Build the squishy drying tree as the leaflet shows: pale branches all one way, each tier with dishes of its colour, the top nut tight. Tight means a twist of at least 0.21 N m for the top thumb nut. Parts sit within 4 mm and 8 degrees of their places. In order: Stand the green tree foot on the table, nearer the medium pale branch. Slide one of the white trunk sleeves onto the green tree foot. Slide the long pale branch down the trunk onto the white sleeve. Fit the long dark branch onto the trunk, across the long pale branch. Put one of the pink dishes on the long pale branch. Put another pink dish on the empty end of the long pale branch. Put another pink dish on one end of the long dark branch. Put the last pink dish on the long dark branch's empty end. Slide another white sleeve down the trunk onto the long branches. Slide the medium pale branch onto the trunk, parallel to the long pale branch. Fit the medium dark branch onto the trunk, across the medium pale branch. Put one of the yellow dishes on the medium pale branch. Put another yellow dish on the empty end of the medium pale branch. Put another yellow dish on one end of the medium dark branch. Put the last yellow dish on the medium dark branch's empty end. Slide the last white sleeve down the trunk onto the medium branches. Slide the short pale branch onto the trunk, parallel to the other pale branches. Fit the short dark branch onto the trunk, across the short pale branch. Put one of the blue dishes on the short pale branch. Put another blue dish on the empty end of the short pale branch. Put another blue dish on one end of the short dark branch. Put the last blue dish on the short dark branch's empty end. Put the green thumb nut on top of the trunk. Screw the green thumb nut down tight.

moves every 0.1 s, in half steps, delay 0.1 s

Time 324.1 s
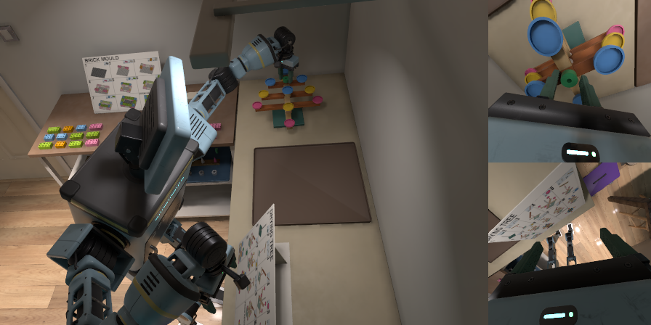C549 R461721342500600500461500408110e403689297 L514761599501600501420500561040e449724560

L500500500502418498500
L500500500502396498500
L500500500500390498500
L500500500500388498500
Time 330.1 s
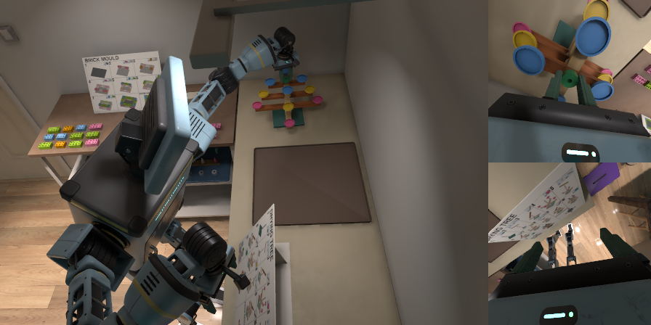C549 R461721342500600500461500408110e403689297 L514762599501600501401501484029e449725560

L498502500497612504500
L498502500499604504500
L498500500499564504500
L498500500499522504500
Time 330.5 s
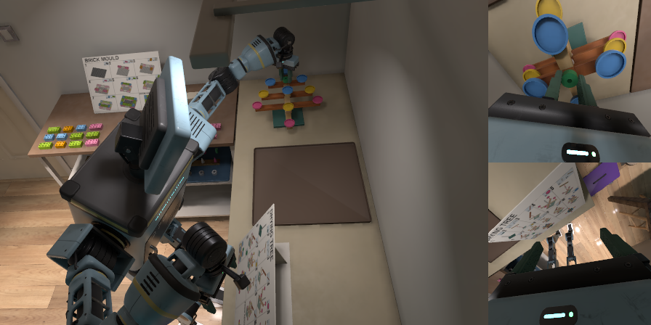C549 R461721342500600500461500408110e403689297 L514762599502600500418501558029e449725560

hold
hold
L498500500502500502510
hold
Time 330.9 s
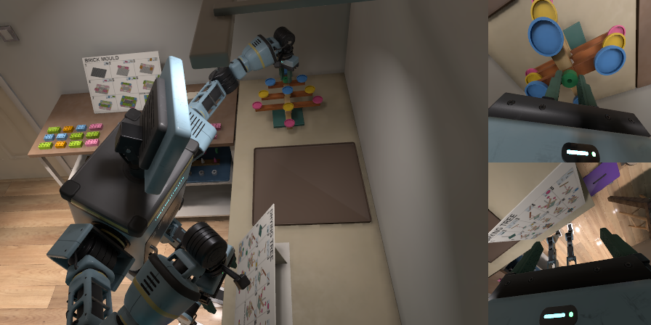C549 R461721342500600500461500408110e403689297 L514762599501600500421501561030e449725559

L500500500
hold
L502500500500492500500
L500500500500454500500
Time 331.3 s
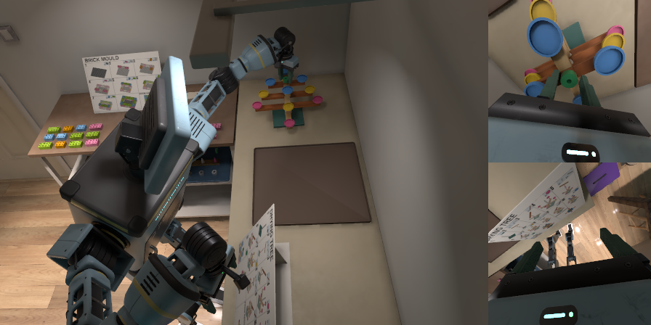C549 R461721342500600500461500408110e403689297 L514762599500600501420500560039e449725559

L500500500502412498500
L500500500502394498500
L500500500502390498500e497496504
L500500500502388498500
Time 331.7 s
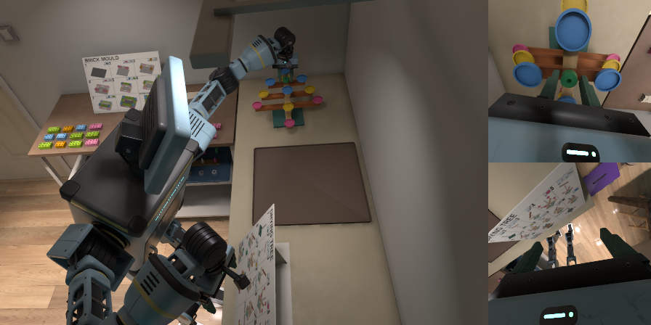C549 R461721342500600500461500408110e403689297 L513762599500600501400500501039e450725559

L500500500502388498500
L502498500501388496500
L500500500500388498500
L500500500502390498500
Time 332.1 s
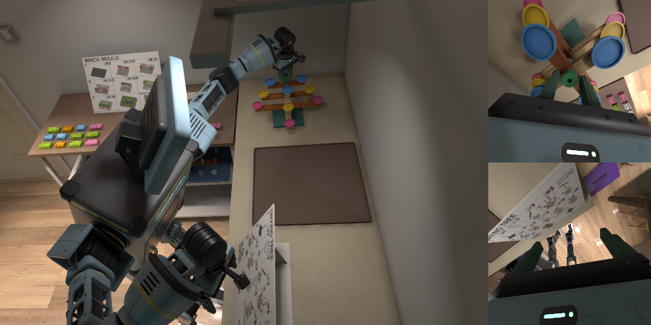C549 R461721342500600500461500408110e403689297 L514762599501600500433501426039e450724559

L500500500502390498500
L500500500502388498500
L500500500502388498500
L500500500502390498500
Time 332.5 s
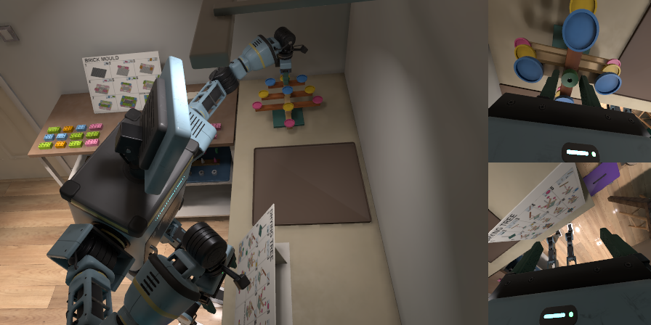C549 R461721342500600500461500408110e403689297 L514762599500600500510500401039e450725559

L500500500502388498500
L500500500502388498500
L500500500502390498500
L500500500502390498500e497494504
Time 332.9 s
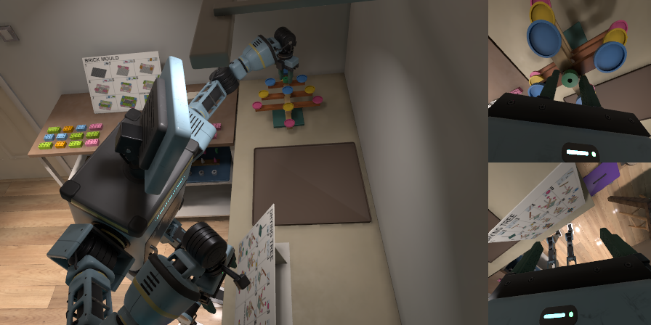C549 R461721342500600500461500408110e403689297 L514762599500600501581500441039e450725559

L500500500502388498500
L500500498502388498500
L500500500500388498500
L500500500500388498500
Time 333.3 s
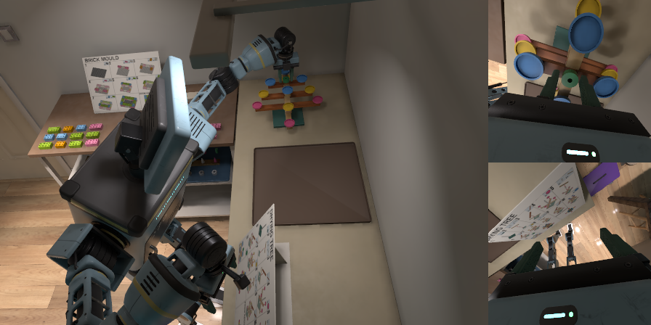C549 R461721342500600500461500408110e403689297 L514762599500600501598500520039e450724559

L500500500502388498500
L500500500502390498500
L500500500502390498500
L500500500502388498500
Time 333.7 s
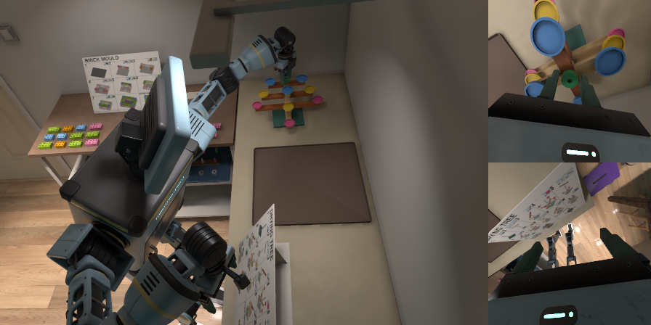C549 R461721342500600500461500408110e403689297 L514762599500600500550499586039e450725559

L500500500502396498500
L500500500500436498500
L500500500500476500500
hold
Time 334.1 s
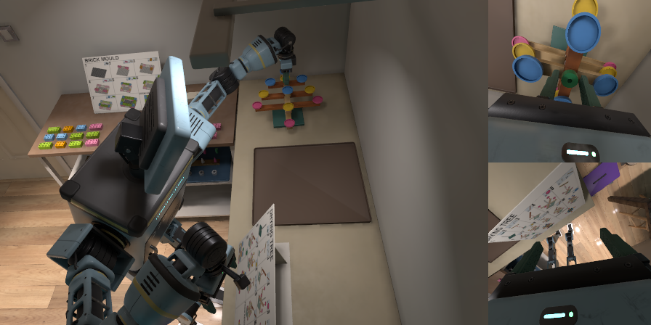C549 R461721342500600500461500408110e403689297 L514762599501600501492499600039e450725559

L500500500500500500483
hold
hold
hold
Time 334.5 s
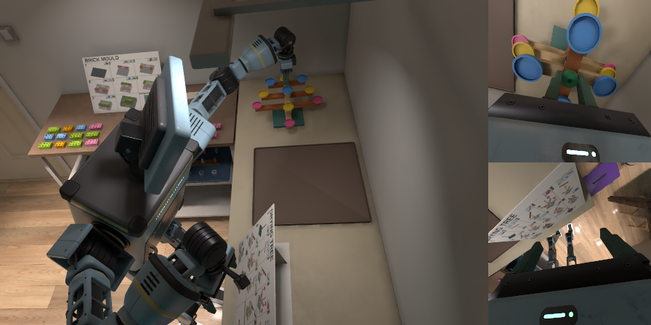C549 R461721342500600500461500408110e403689297 L514762599500600501492499600029e450725559

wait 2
L500500500500548500500
L500500500498594502500
L500500500498610502500
L500500500497610504500
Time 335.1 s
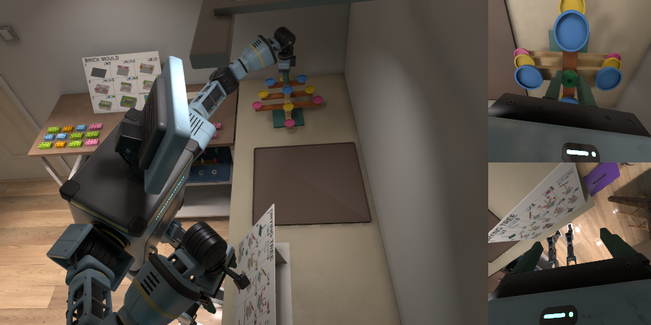C549 R461721342500600500461500408110e403689297 L514762599501600501526499597029e450725559

L500500500497612504500
L500500500497612504500
L498500500497612504500
L498500498497612504500
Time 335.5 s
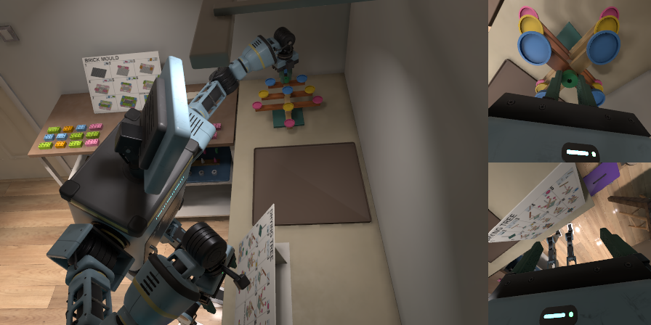C549 R461721342500600500461500408110e403689297 L514762599501600501589498546029e450726559

L498500498497612504500
L498500500497610505500
L498500500499610506500
L498500500499612504500
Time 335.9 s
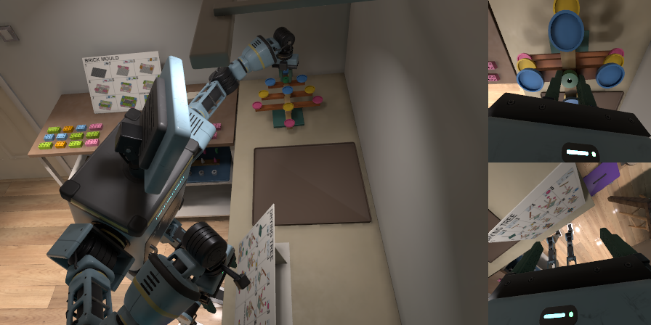C549 R461721342500600500461500408110e403689297 L514762599502600500593499465029e450726559

L498500500499612504500e499490504
L498500500499612504500
L498500500499612504500
L498500500499612504500
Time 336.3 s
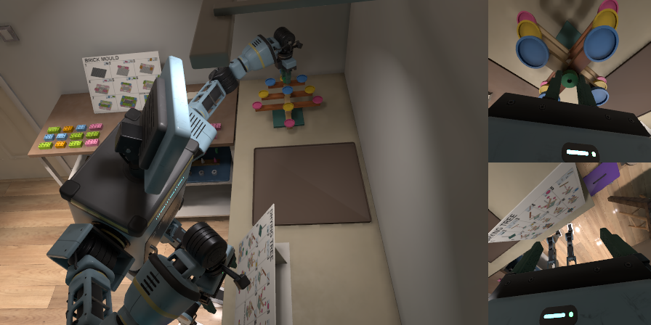C549 R461721342500600500461500408110e403689297 L514762599502600500536499407029e449724560

L498500500499612504500
L498500500499612504500
L498500500499610504500
L498500500499610504500
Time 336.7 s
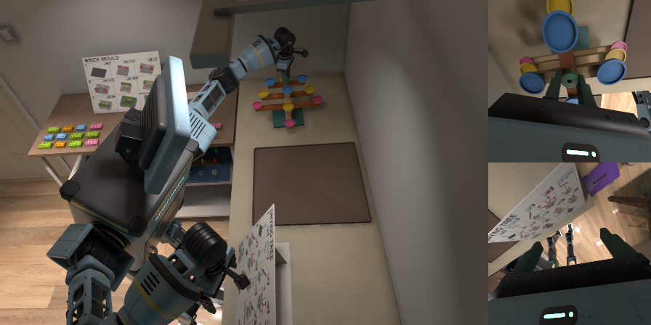C549 R461721342500600500461500408110e403689297 L514762599501600501454501411029e449725560

L498500500497612504500
L498500502497612504500
L498500502497612504500
L498500502499612506500
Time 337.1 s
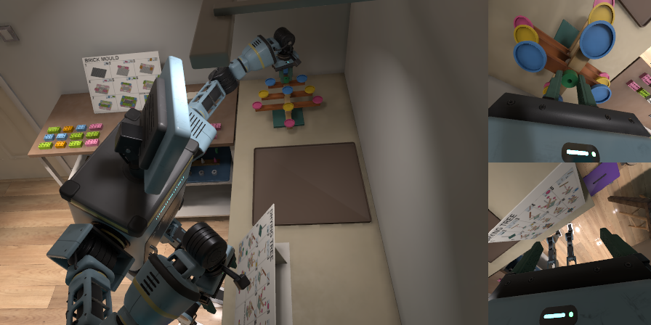C549 R461721342500600500461500408110e403689297 L514762599502600501403502474028e449725560

L498500502499610506500
L498502502499602506500
L498502502499566504500
hold
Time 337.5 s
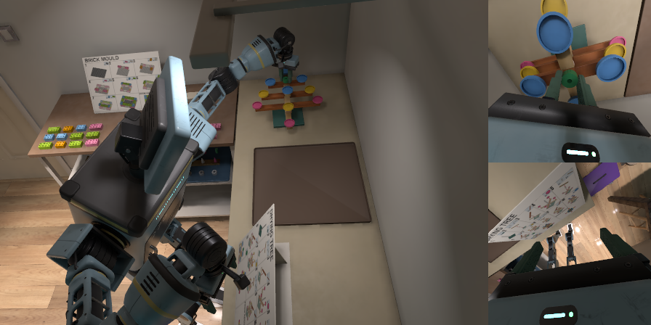C549 R461721342500600500461500408110e403689297 L514762599502600500415501552029e449725560

hold
hold
L500500500502500502511
hold
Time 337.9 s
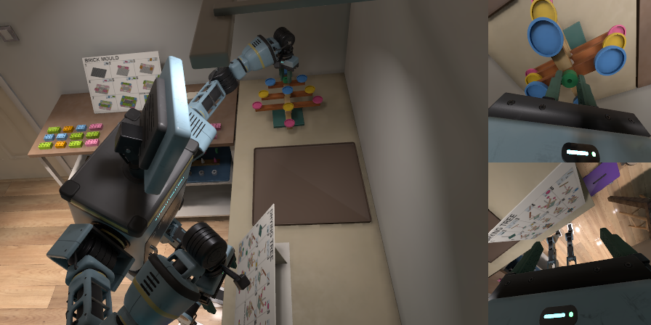C549 R461721342500600500461500408110e403689297 L514762599502600500421501561028e449725560

hold
L500500500
L500500500500474500500
L500500500500430500500
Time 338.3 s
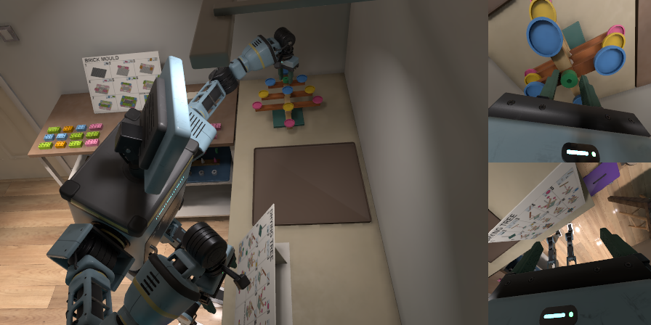C549 R461721342500600500461500408110e403689297 L514762599501600501419500559039e449725560

L500500500502400498500
L500500500502390498500
L500500500500390498500
L500500500500390498500
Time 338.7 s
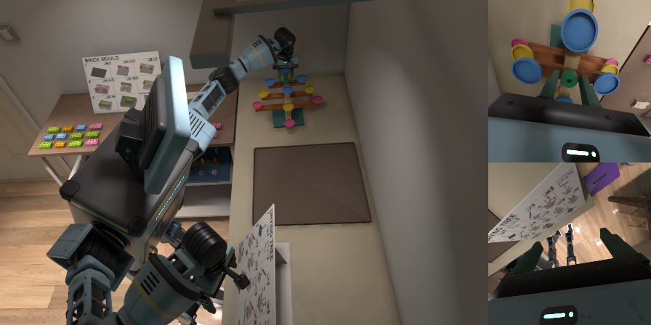C549 R461721342500600500461500408110e403689297 L513762599500600500401500490039e449725559

L500500500502388498500e497496504
L500500500502388498500
L500498500502388498500
L502498498502388498500
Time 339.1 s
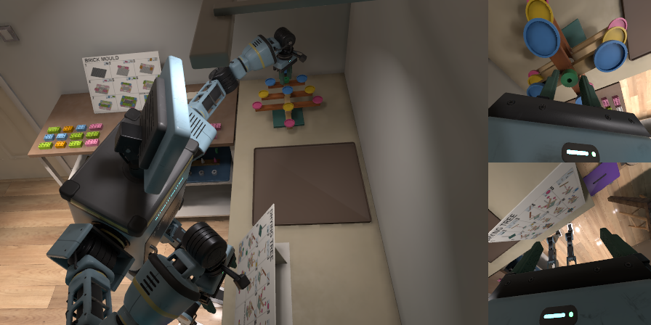C549 R461721342500600500461500408110e403689297 L513762599500600500441500419039e449724559

L500500500502390498500
L500500500502390498500
L500502500502388498500
L500500500502388498500
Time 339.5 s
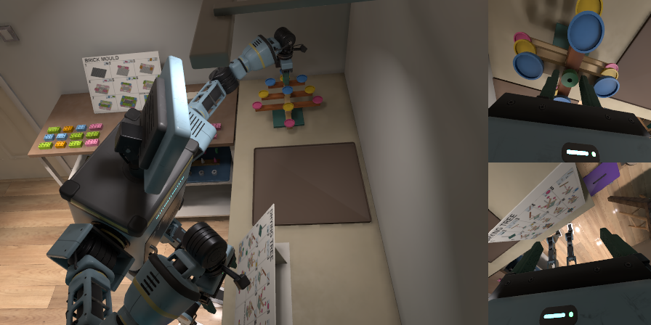C549 R461721342500600500461500408110e403689297 L514762599500600500520500402039e450725559

L500500500502388498500
L500500500502388498500
L500500500502390498500
L500500500502390498500
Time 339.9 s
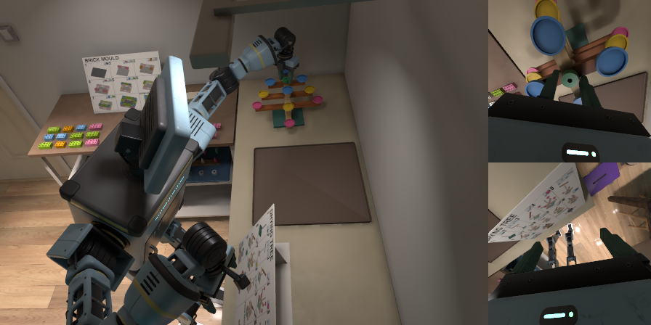C549 R461721342500600500461500408110e403689297 L514762599500600501587500450039e450725559

L500500500502388498500
L500500500502388498500
L500500500502388498500e498498502
L500500500500388498500
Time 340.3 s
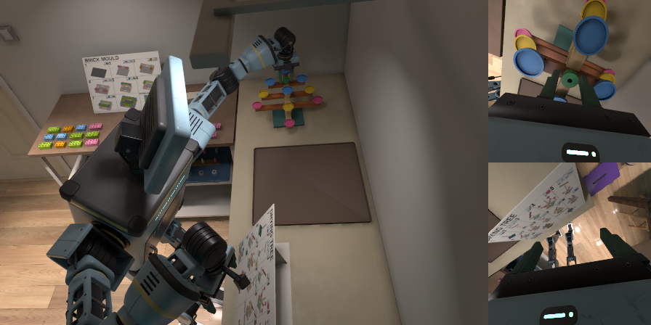C549 R461721342500600500461500408110e403689297 L514762599500600501595500531039e450725559

L500500500500390498500
L500500500502390498500
L500500500502388498500
L500500500502388498500
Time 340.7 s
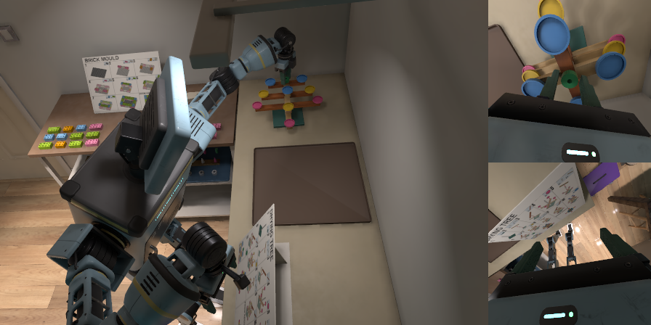C549 R461721342500600500461500408110e403689297 L514762599500600501541499591039e450725559

L500500500502414498500
L500500500500458500500
hold
L500500500500500500500
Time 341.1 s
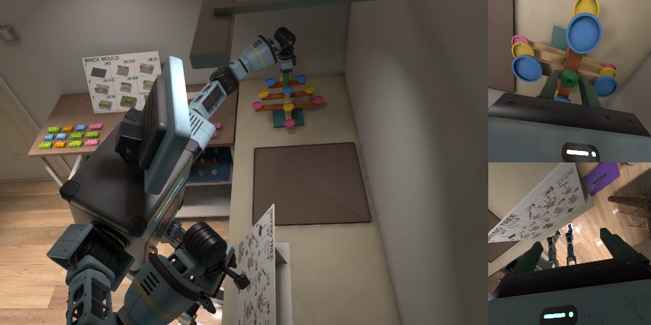C549 R461721342500600500461500408110e403689297 L514762599500600500492500600039e450725559

L500500500500502500483
hold
L500500500500500500500
hold
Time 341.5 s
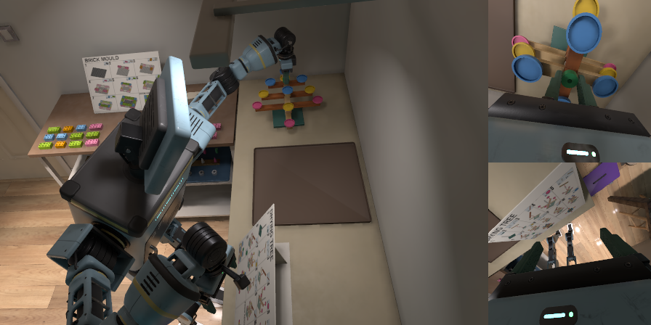C549 R461721342500600500461500408110e403689297 L514762599500600500492500600029e450725559

hold
L500500500500500500493
L500500500500500500504
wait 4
L500500500500546500500
L500500500500594500500
L500500500498610502500
L500500500498610502500
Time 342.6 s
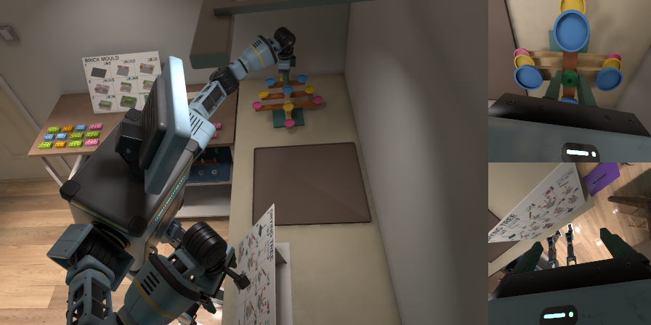C549 R461721342500600500461500408110e403689297 L514762599501600501526499597029e450726559

L500500500498612502500
L500500500497612504500e498490502
L500500498497612504500
L498500498497612504500
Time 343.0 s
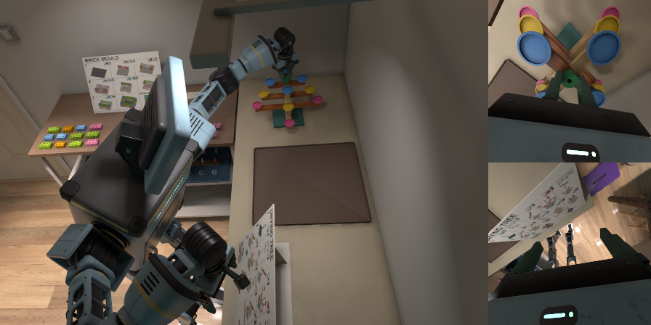C549 R461721342500600500461500408110e403689297 L514762599501600501589499546029e449725559

L498500498497612504500
L498500500497610504500
L498500500497610504500
L498500500499612504500
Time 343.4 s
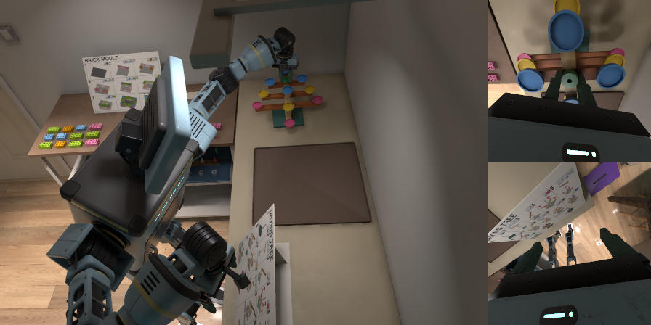C549 R461721342500600500461500408110e403689297 L514762599501600500593499464029e449725560

L498500500499612504500
L498500500499612504500
L498500500499612504500
L498500500499612504500
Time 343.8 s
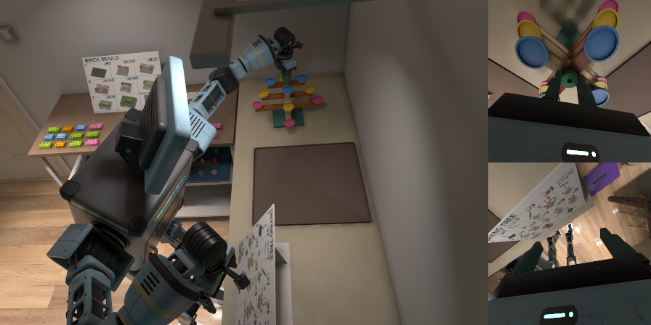C549 R461721342500600500461500408110e403689297 L514762599501600500536500407029e449725559

L498500500499610504500
L498500500500610502500
L498500500500612502500
L498500500497612504500
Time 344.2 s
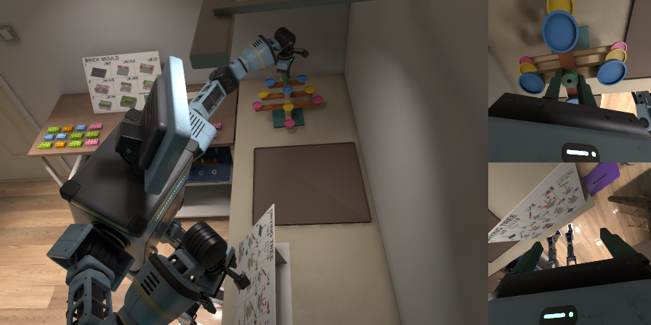C549 R461721342500600500461500408110e403689297 L514762599501600501455501411029e449725559

L498500500497612504500
L498502502497612504500
L498502502497612504500
L498502502497610504500
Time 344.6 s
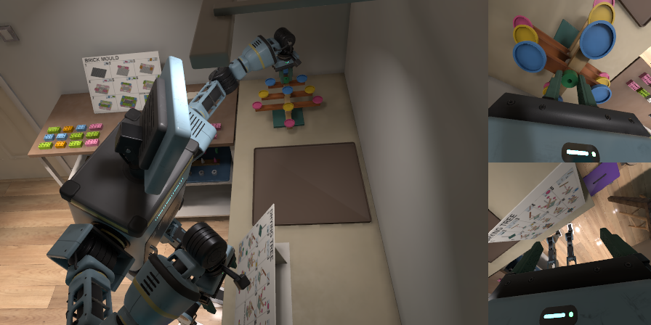C549 R461721342500600500461500408110e403689297 L514762599501600501403501474029e449725560

L498502502499610504500
L498502500499604504500
L498502500499566504500
hold
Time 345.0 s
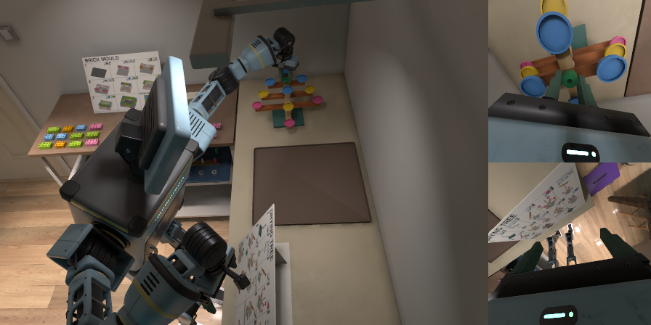C549 R461721342500600500461500408110e403689297 L514762599502600500415501552029e449726560

hold
hold
L498500502502500502510
hold
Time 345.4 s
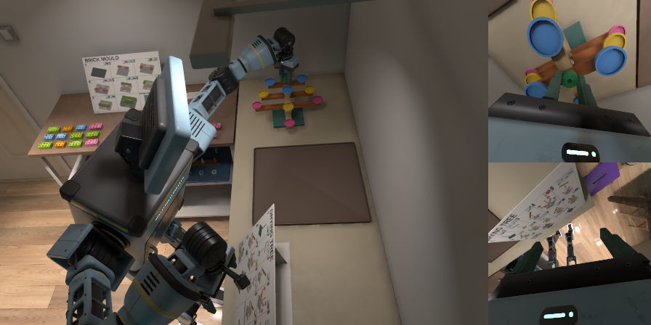C549 R461721342500600500461500408110e403689297 L514762599502600500421501561029e449725560

L500500500
L502500498500500502500
L502500500500476500500
L500500500500432498500
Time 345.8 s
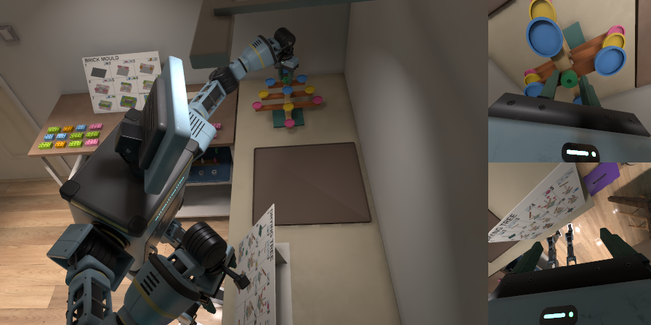C549 R461721342500600500461500408110e403689297 L514762599500600500419500559039e449725559

L500500500502400498500
L500500500502390500500
L500500500502388498500
L500500498502388498500
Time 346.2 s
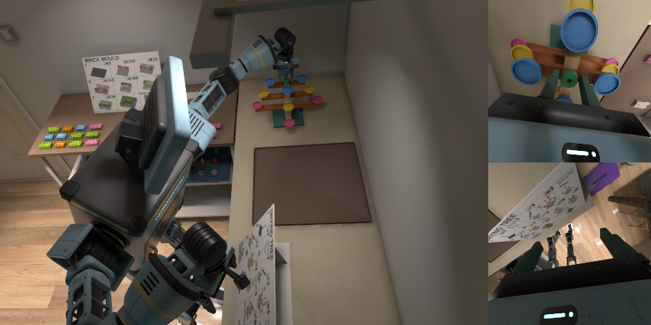C549 R461721342500600500461500408110e403689297 L514762599500600500400500490039e450725559

L500500500500388498500
L500498500502388498500
L500500500502390498500
L500500500503390496500
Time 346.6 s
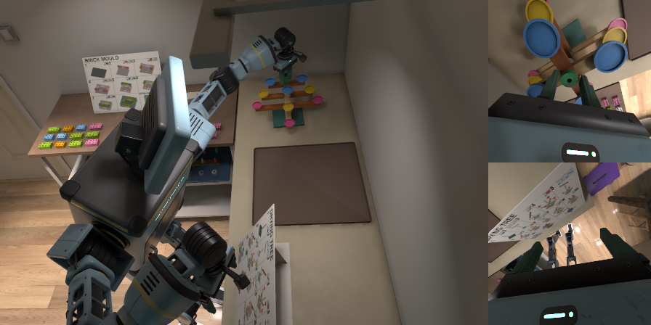C549 R461721342500600500461500408110e403689297 L514762599500600500441500419039e450725559

L500500500502388498500
L500500500502388498500
L500500500502388498500
L500500500502388498500
